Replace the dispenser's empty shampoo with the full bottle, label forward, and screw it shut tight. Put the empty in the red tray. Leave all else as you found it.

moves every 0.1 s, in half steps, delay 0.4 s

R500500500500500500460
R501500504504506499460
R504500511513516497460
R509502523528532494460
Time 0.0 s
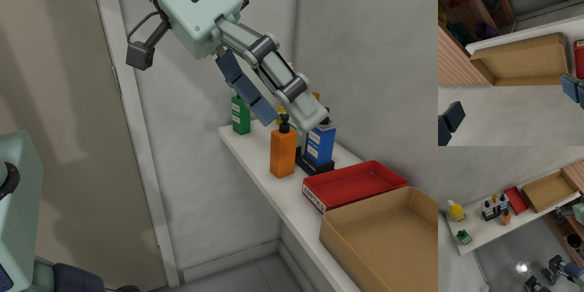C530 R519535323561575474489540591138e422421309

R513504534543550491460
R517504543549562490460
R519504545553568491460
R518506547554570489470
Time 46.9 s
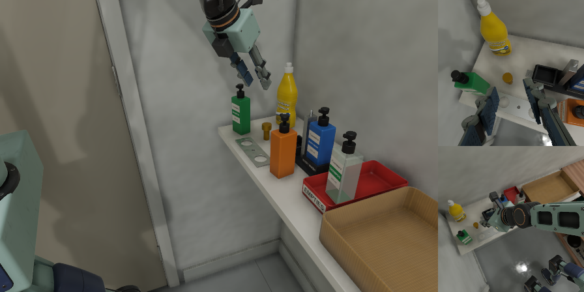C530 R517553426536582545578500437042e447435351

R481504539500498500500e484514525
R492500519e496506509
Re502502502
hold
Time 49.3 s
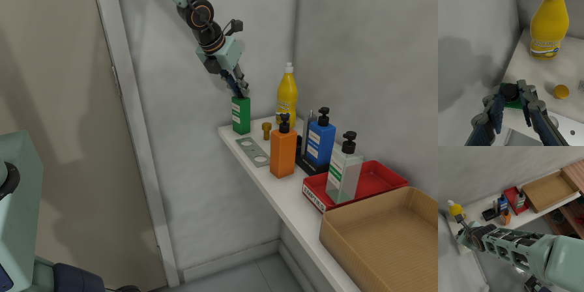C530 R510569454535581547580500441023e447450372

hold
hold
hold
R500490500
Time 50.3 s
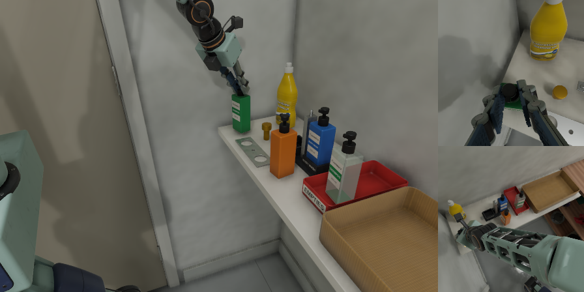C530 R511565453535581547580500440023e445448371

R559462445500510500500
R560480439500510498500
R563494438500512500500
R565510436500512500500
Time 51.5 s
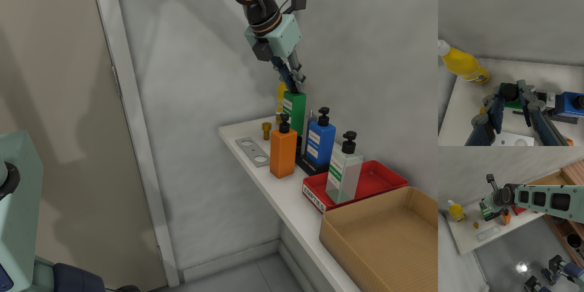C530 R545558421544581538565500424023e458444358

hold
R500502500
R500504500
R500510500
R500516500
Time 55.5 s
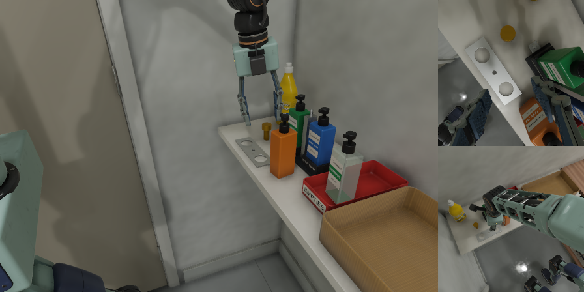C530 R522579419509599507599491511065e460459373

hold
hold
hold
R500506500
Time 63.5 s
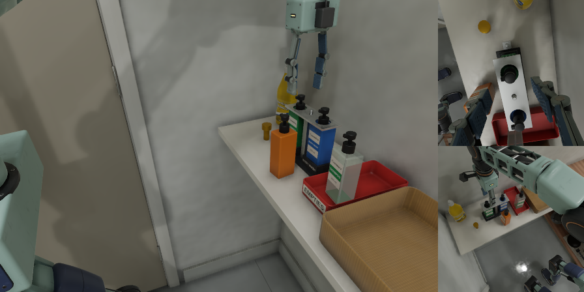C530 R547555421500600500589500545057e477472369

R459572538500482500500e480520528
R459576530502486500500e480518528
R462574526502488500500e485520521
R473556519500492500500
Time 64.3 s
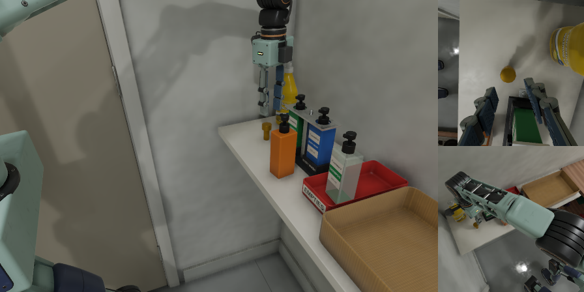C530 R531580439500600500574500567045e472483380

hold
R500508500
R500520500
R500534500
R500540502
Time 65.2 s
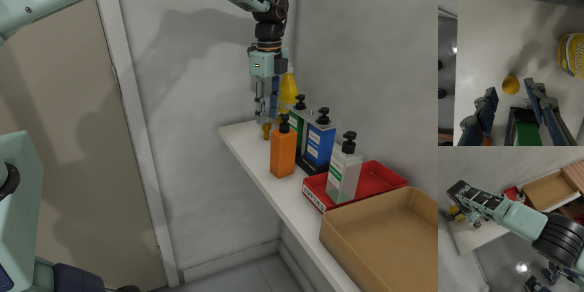C530 R529587440500600500573500568045e472488381

hold
R500500500500500500460
R500500500500500500460
R500500500500500500460
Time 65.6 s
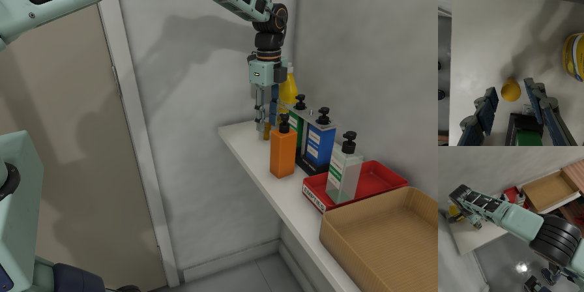C530 R529591440500600500573500568045e473489381

R500500500500500500469
hold
hold
hold
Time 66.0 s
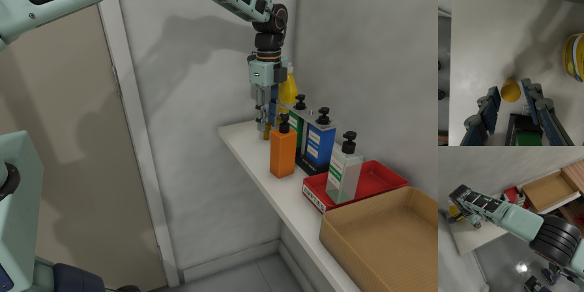C530 R529591440500600500573500568029e473489381

hold
R500488498500498500500
R499474494500496500500
R498448483500488500500
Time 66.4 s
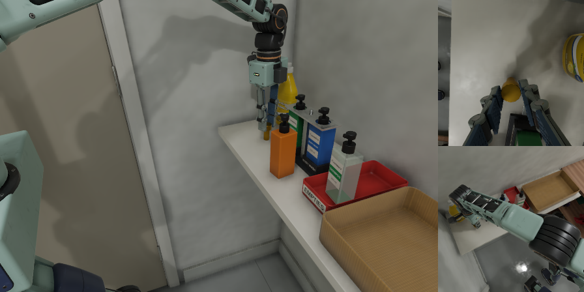C530 R529591440500600500573500568028e473489381

R496430471500478500500
R497420456500468500500
R498418444500458500500
R503420439500452502500
R509422439498450502500
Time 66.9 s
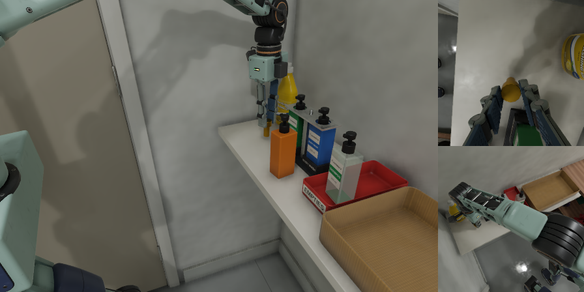C530 R529583438500600500568500573028e471479378

R517428438498448500500e497446456
R523436442500448500500
R533446450500448502500
R546460459498448502500
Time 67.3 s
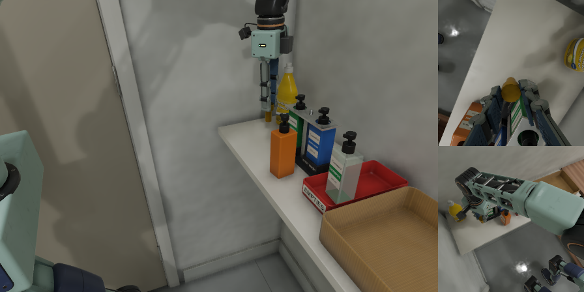C530 R529566426500600501541499591028e470462368

R556474469498448500500
R560486476500450500500
R557500484502458500500
R552512489500464498500
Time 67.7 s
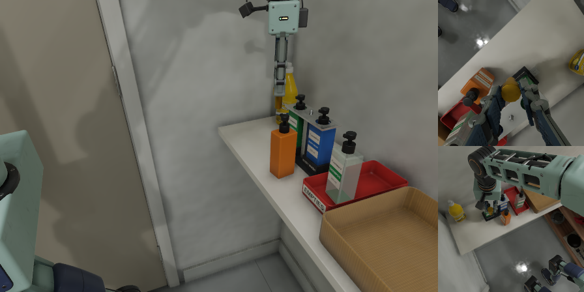C530 R535553414500600500503500600028e473456359

R534514495500476498500
R518508500500486500500
R508502500
hold
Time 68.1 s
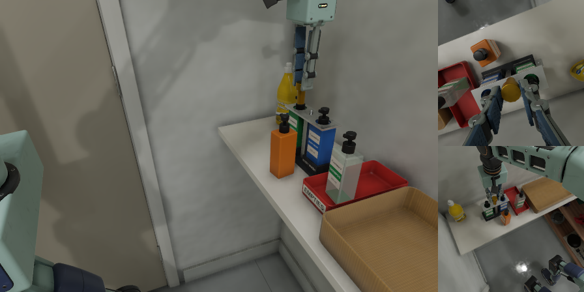C530 R548551409499600500469500595028e481463357

R500498500500500498500
hold
hold
R500500500
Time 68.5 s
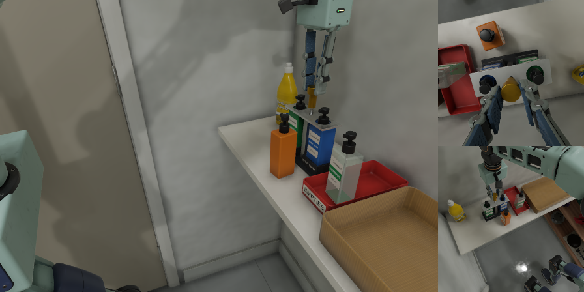C530 R552553409499600500460500592028e483466357

R500502500
R500506500
R500510500
R500512500
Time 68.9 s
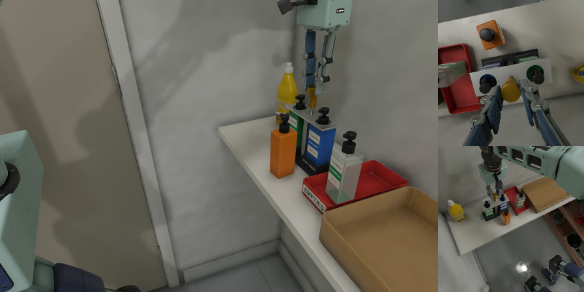C530 R552553409500600500460500592028e483466357

R500512500
R500510500
R500506500
hold
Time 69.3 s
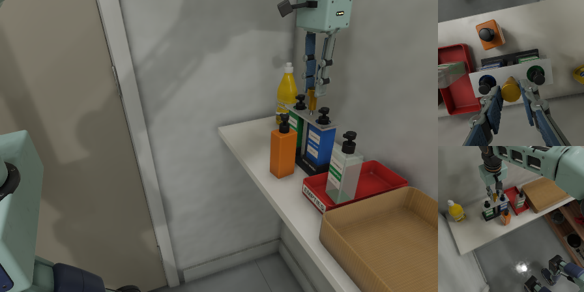C530 R552555409500600500460500592028e483466357

hold
R500500500500546500500
R500500498500592500500
R500500500500610500500
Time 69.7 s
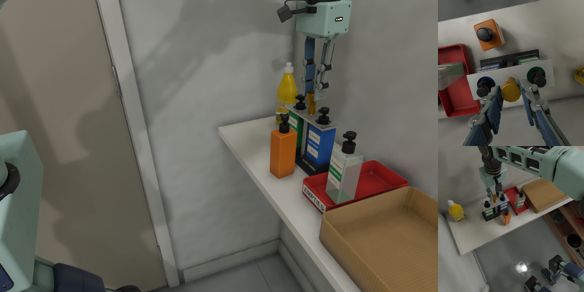C530 R552557409500600500460500592028e483467357

R500500500500610500500e485502521
R500500500500612500500
R500500500500612500500
R500500500500608500500
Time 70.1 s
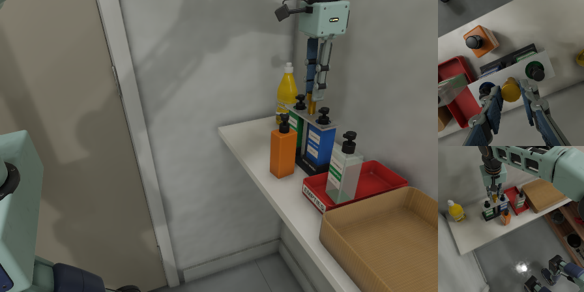C530 R552557409500600500502500600028e482467359

R500500500500608500500
R500500500500610500500
R500500500500610500500
R500500500500610500500e487506522
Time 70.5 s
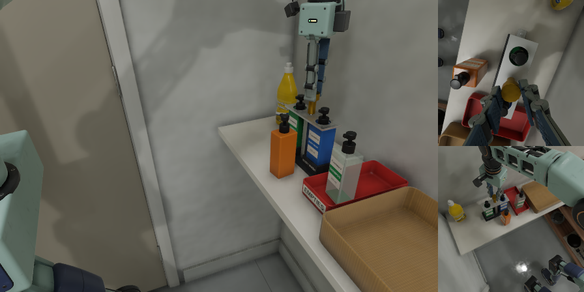C530 R552557409500600500576500565028e479467363

R500500500500610500500
R500500500500610500500
R500500500500610500500
R500500500500610500500
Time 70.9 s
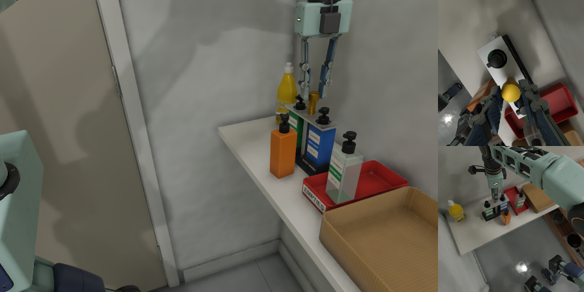C530 R552557409500600500599500489028e477468367

R502500500500612500500
R502500500500610500500
R502500500500610500500e490514518
R502500500500610500500
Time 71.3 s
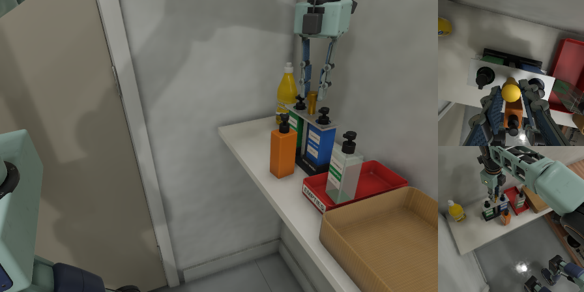C530 R552557409500600500558500419028e475470370

R502500500500610500500
R502500500500610500500
R502500500500610500500
R502500500500610500500
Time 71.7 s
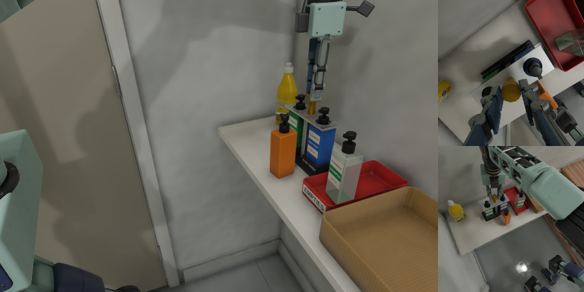C530 R552557409500600500480500402028e473472373

R502500500500610500500e491514512
R502500500500610500500
R502500500500610500500
R502500500500610500500
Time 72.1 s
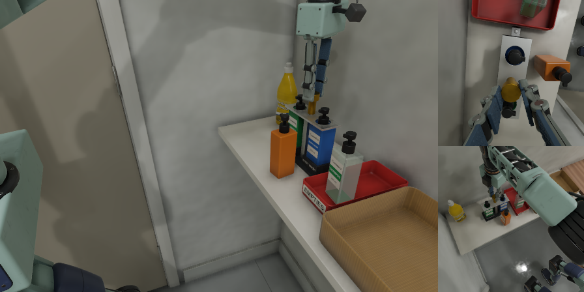C530 R552557409500600500414500449028e472474376

R502500500500602500500
R502500500500564500500
R502500500500522500500
hold
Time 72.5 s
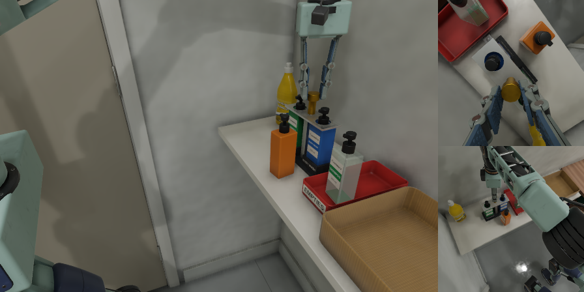C530 R552557409500600500404500529028e470477378

hold
R502500500500500500510
R502500500500494500500
R502500500500456500500e500502500
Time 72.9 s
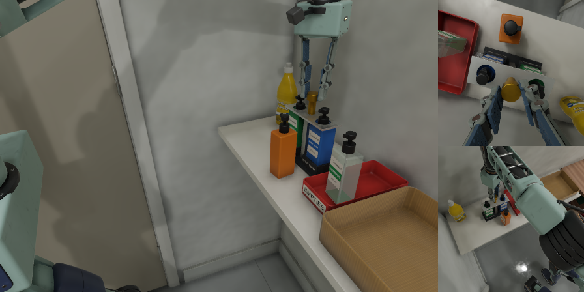C530 R552557409500600500423500564028e470477379

R500500500500412500500
R498500500500392500500
R500500498500390500500
R500500500500390500500
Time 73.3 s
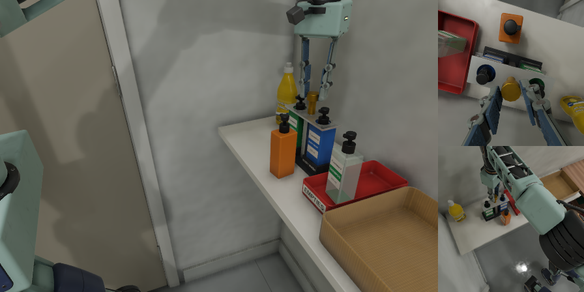C530 R552557409500600500419500559039e470478379

R500500500500390500500
R498500500500390500500e504492493
R500500500500390500500
R500500502500390500500
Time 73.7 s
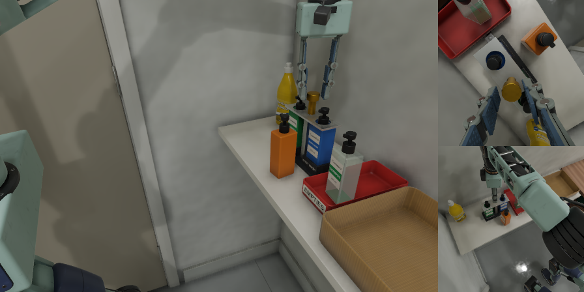C530 R552557409500600500401500484038e472475376

R500500500500390500500
R500500500500390500500
R500500498500390500500
R498498500500388500500
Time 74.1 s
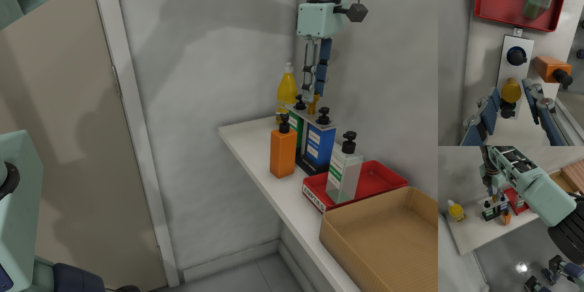C530 R552557409500600500445500416038e473473374

R500500500500388500500e502494490
R500500500500388500500
R500500500500390500500
R500498498500390500500
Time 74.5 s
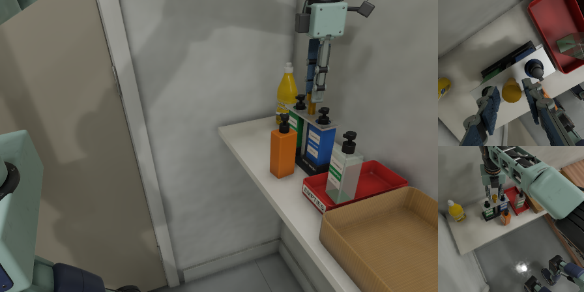C530 R552557409500600500524500403038e475470370

R500500500500390500500
R500502500500388500500
R500500500500390500500
R500500498500392500500
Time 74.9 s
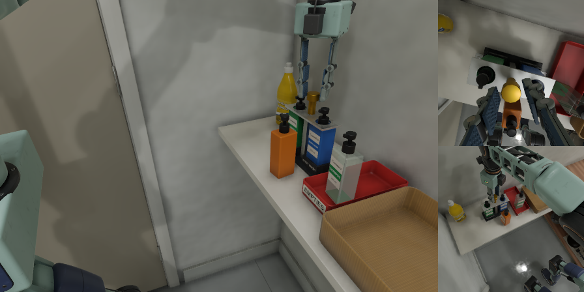C530 R552557409500600500583500444038e476469368

R500500500500388500500
R500500500500388500500e506496489
R500498500500390500500
R500500500500390500500
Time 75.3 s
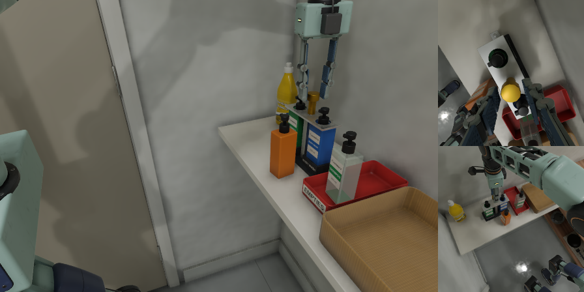C530 R552557409500600500594500534038e479468364

R500500500500390500500
R500500500500390500500
R500500500500398500462
R500500500500434500500
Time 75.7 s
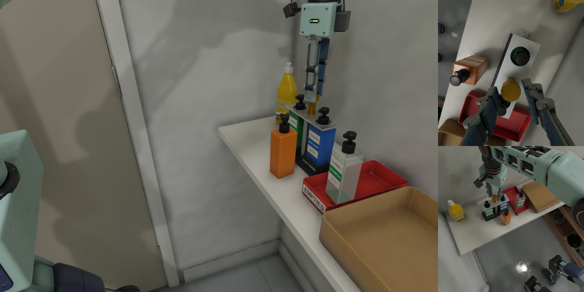C530 R552557409500600500538500593038e481467361

R500500500500482500500
R500500500500542500500
R500500498500588500500e488500516
R500500498500606500500
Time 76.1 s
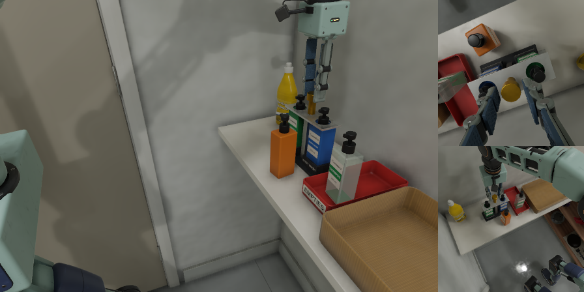C530 R552557409500600500463500593034e484467357

R500500500500610500500
R500500500500610500500
R500500500500610500500
R500500500500610500500
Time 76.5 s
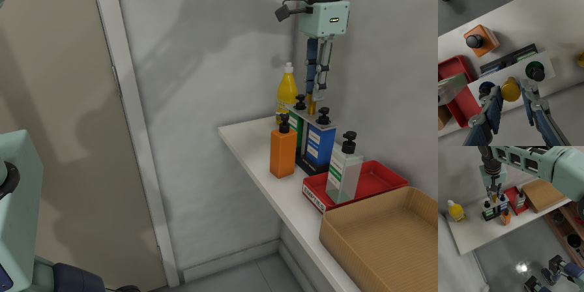C530 R552557409500600500501500600028e482467360

R500500500500610500500e484504517
R500500500500612500500
R500500502500612500500
R500500502500610500500
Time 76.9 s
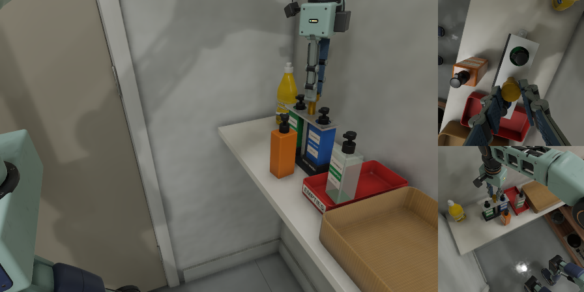C530 R552557409500600500574500567028e480467363

R500500502500608500500
R502500502500610500500e488510520
R502500502500610500500
R502500502500610500500
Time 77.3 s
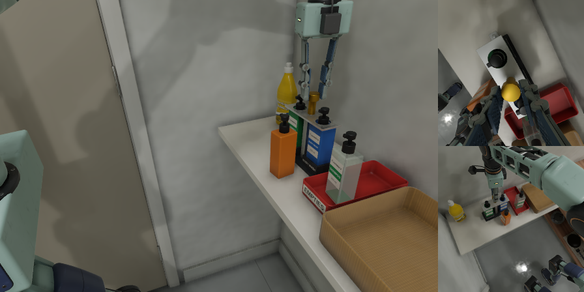C530 R552557409500600500599500489028e477468366

R502500502500610500500
R502500500500610500500
R502500500500610500500
R502500500500610500500
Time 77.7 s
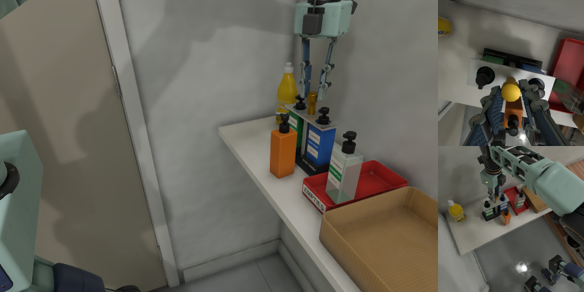C530 R552557409500600500559500419028e475470370

R502500500500610500500e490516518
R502500500500610500500
R502500500500610500500
R502500500498610500500
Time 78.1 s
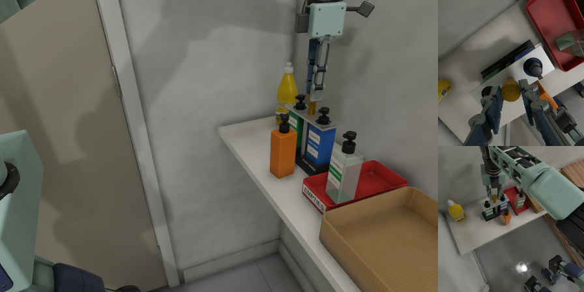C530 R551557409500600500480500402028e473472373

R502500498498610500500
R502500498500612500500
R502500498500612500500
R502500498500610500500e495516513
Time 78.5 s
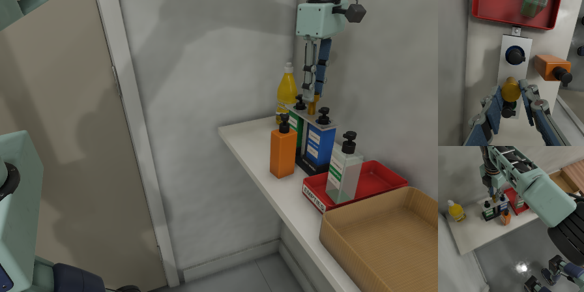C530 R552557409500600501414500449028e471475376

R502500498500604500500
R500500498500564500500
R500500498500524500500
hold
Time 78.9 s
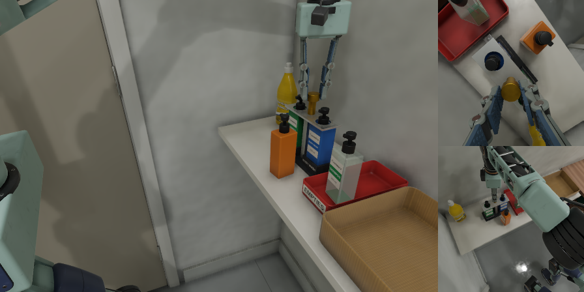C530 R552557409500600500404500529028e470477378

hold
hold
hold
R500500498500502500510
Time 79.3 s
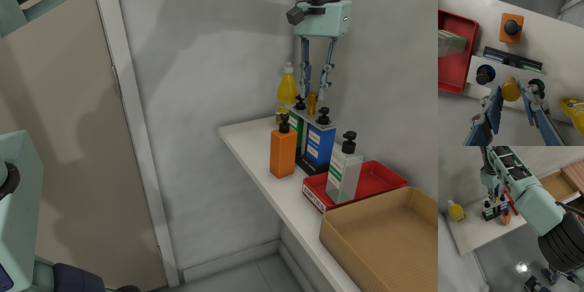C530 R552557409500600500423500563028e469478379

R500500498500496500500
R500500500500456500500
R500500502500412500500
R500498502500392500500
R500500502500390500500e508494493
R500500502500390500500
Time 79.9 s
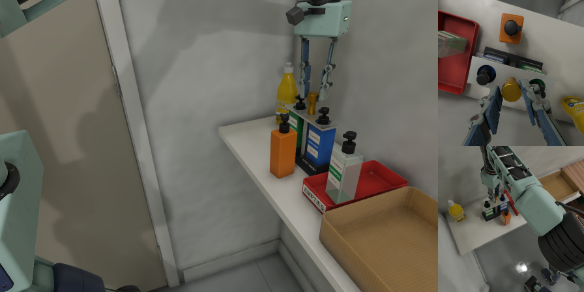C530 R552557409500600500420500559038e470477379

R500500500500390500500
R500498500500390500500
R500500500500388500500
R500500500500388500500
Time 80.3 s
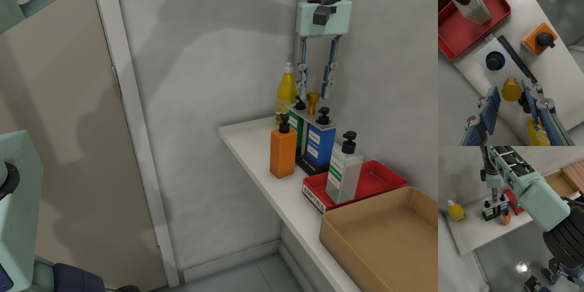C530 R552557409500600500401500484038e471475377

R500500500500388500500e506494491
R500502500500392500500
R498502500500390500500
R500498498498390500500
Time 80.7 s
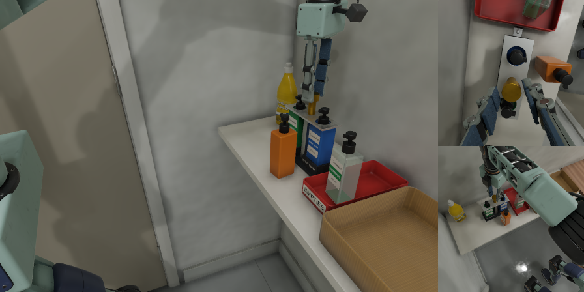C530 R552557409500600500446500416038e473472373

R500498500498390500500
R500500502500390500500
R500500500500388500500
R500500498500390500500
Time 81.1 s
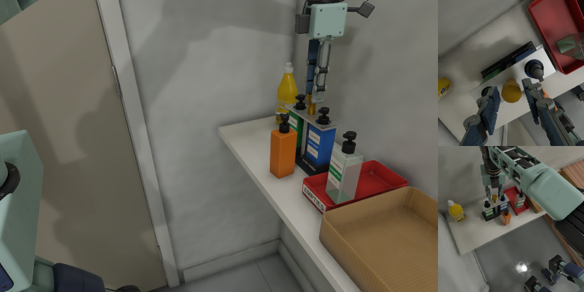C530 R552557409500600500525500403038e474471371

R500502500500390500500e506496489
R500500500500390500500
R498500500500390500500
R500500498500390500500
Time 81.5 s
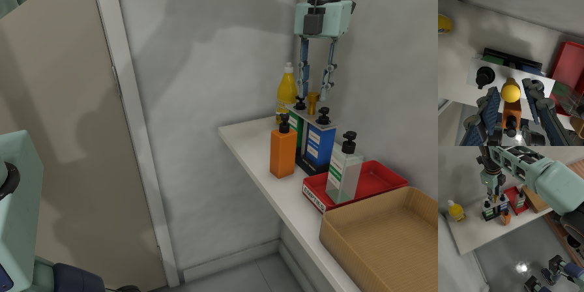C530 R552557409500600500588500453038e477469367

R500500500500388500500
R500500500500392500500
R500500500500390500500
R500500500500388500500e508498490
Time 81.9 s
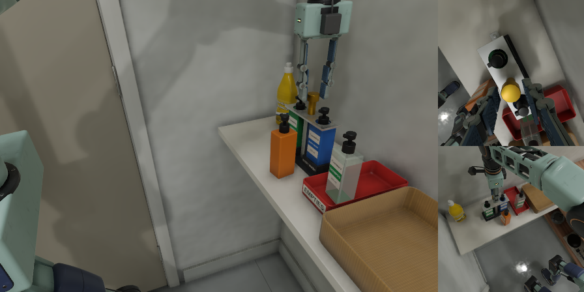C530 R552557409500600500594500535038e479468364

R500500500500388500500
R500500500500390500500
R502500500500396500462
R500500500500434500500
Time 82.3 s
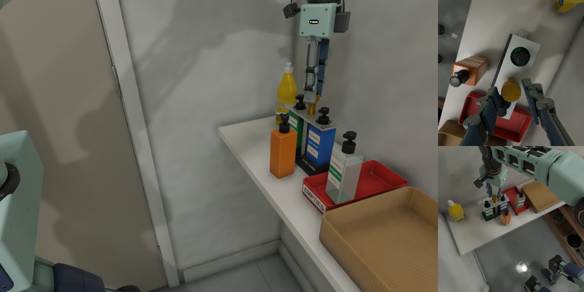C530 R552557409500600500538500592038e481467361

R500502500500484500500
R500500498500540500500
R498500498500588500500
R498500500500608500500
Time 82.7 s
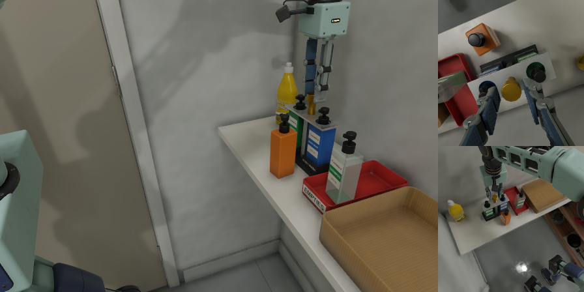C530 R552557409500600500463500593034e483467358

R498500500500612500500
R498500500500612500500e485502521
R500500500500610500500
R500500500500610500500
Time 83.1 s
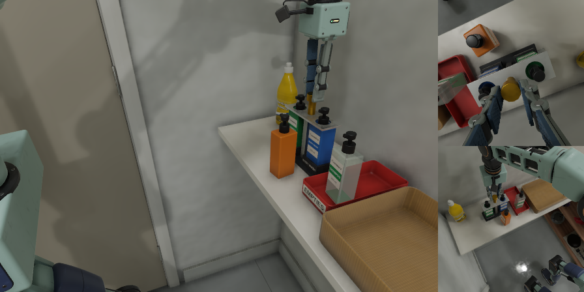C530 R552557409500600500500500600028e482467360

R500500500500610500500
R500500502500610500500
R500500502500610500500
R500500502500610500500e487508522
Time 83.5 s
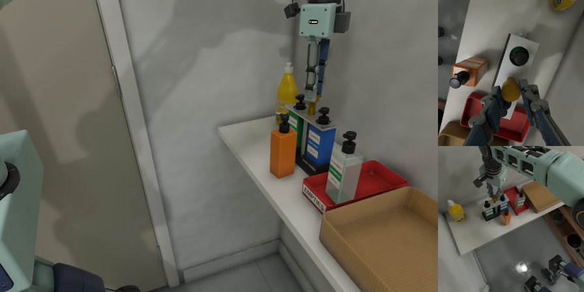C530 R552557409500600500575500567028e479468363

R500500502500610500500
R502500502500610500500
R502500502500610500500
R502500502500610500500
